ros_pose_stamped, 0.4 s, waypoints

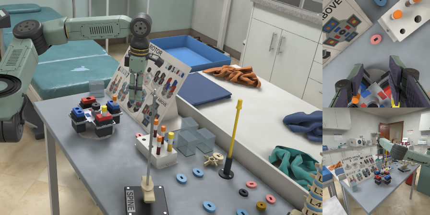R 699 157 188, -1 1 -100, -58 -81 0, 38. Base. Camera 165 -917 788, 45 75 -48, 88 -47 8
pose: {position: {x: 0.6989, y: 0.1567, z: 0.1883}, orientation: {x: -0.952, y: 0.306, z: 0.005, w: 0.002}}
gripper: {position: 0.0379}
base: {forward: 0.0000, left: 0.0000, turn_left: 0.000}

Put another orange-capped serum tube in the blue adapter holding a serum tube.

pose: {position: {x: 0.7469, y: 0.0680, z: 0.1549}, orientation: {x: -0.883, y: 0.469, z: 0.000, w: 0.003}}
base: {forward: -0.0002, left: -0.0001, turn_left: 0.000}
